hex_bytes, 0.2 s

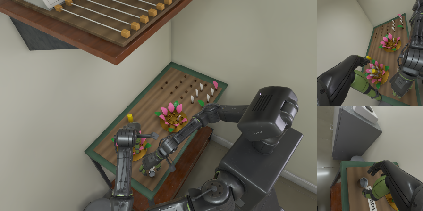R -86 1127 464, -1 100 1, -96 0 -28, 52, tips 15 13 124, 24 80 125, 6 80 125, -10 40 66, -21 40 59. L -133 882 512, 0 100 0, 2 0 -100, 96, tips 15 12 123, 21 -106 124, 4 -106 125, -13 -107 122, -28 -104 102. Base. Camera 1192, -3 78 63, 100 4 0

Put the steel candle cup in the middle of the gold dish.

8197F38A0800800800757800800800800800800800800800800800800800800800800800800800800800000800800800800800800800800800800800800800800800800800800
